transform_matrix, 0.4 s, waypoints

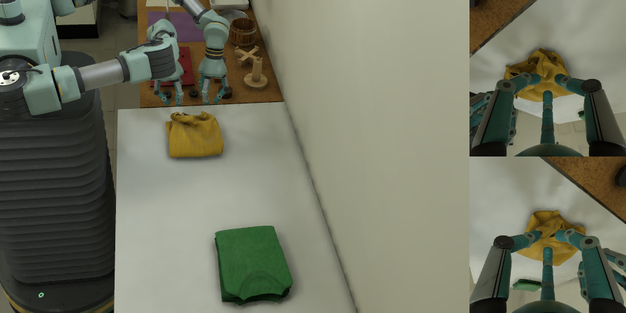R 445 122 897, 13 -20 -97, 99 2 13, 28, tips 0 -22 147, 19 11 146, -19 11 147. L 568 117 899, -10 -30 -95, 99 -1 -10, 28, tips 0 21 147, 19 -11 147, -19 -11 147. Base. Camera 387 -1233 1995, 15 69 -71, 99 -14 6
right matrix: 0.008 0.992 0.127 0.445 0.980 0.017 -0.197 0.122 -0.197 0.126 -0.972 0.897; gripper: 0.028; thumb: 0.000 -0.022 0.147; index: 0.019 0.011 0.146; middle: -0.019 0.011 0.147
left matrix: -0.017 0.995 -0.101 0.568 0.953 -0.014 -0.303 0.117 -0.303 -0.101 -0.948 0.899; gripper: 0.028; thumb: 0.000 0.021 0.147; index: 0.019 -0.011 0.147; middle: -0.019 -0.011 0.147
base: 0.000 0.000 0.000

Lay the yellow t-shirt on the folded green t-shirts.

right matrix: -0.003 0.992 0.128 0.442 0.998 0.012 -0.066 0.120 -0.067 0.127 -0.990 0.950; gripper: 0.027; thumb: 0.000 -0.021 0.146; index: 0.019 0.011 0.147; middle: -0.019 0.011 0.146
left matrix: -0.010 0.994 -0.105 0.570 0.995 -0.001 -0.103 0.120 -0.102 -0.106 -0.989 0.951; thumb: 0.000 0.022 0.146; index: 0.019 -0.011 0.146; middle: -0.020 -0.011 0.146
